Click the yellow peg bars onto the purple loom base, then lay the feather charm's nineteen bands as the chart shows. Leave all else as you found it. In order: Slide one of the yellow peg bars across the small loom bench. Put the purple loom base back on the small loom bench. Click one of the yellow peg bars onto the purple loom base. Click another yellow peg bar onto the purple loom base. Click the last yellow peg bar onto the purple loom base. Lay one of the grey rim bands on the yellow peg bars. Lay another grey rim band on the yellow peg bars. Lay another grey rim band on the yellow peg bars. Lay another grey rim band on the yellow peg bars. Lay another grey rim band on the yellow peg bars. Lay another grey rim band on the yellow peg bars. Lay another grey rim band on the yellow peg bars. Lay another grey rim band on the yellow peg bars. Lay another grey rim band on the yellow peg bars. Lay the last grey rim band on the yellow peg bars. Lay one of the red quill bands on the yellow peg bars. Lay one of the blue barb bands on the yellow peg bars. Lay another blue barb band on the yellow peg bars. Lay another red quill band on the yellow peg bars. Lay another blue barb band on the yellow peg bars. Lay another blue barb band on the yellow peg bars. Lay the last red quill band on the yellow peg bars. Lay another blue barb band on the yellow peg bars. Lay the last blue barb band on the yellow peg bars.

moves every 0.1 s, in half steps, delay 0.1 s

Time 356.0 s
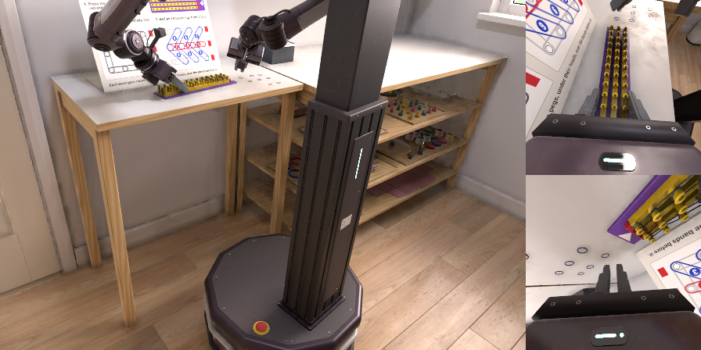C531 R488600594480572567403476497009e573521560 L445603547552568552571501429050e450517463

R500510500
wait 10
R500500500500500500505
hold
hold
hold
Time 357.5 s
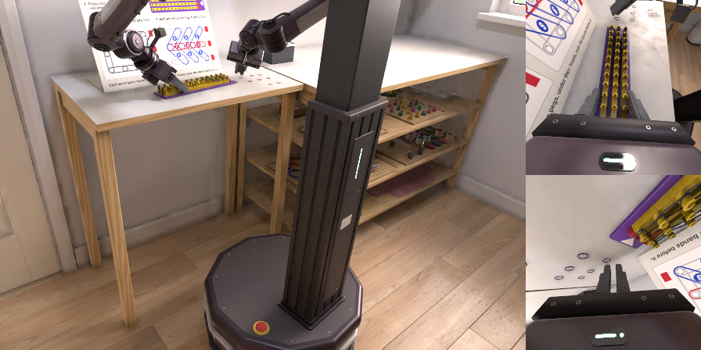C531 R488601594480572566403477497009e573521559 L445603547552568552571501429050e450517463

hold
hold
R499500498500500500495
hold
R500500500
hold
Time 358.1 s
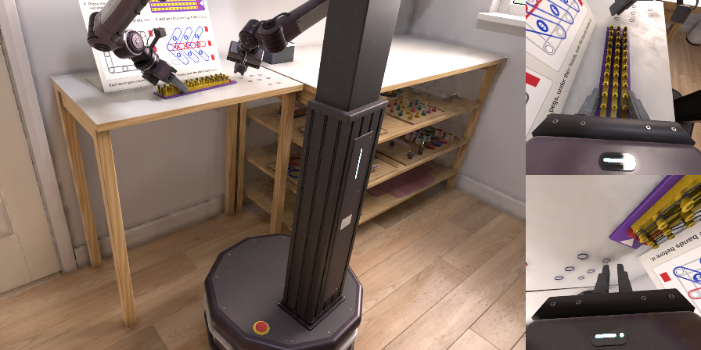C531 R488601594480572566403477497007e573521559 L445603547552568552571501429050e450517463

hold
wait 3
R498506501
R499512503498502501500
R499510503
R500508500500500500500
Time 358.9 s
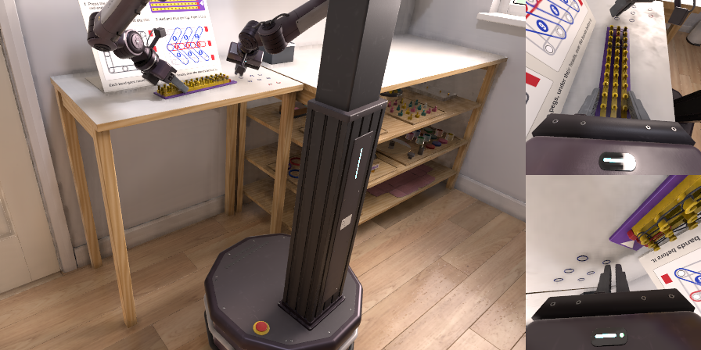C531 R488603594481572566403476498007e572521559 L445603547552568552571501429050e450517463

R502506499500498493500
R504504500501500483500
R503504501501500476500
R500504500500500474500
R500504500501500478500
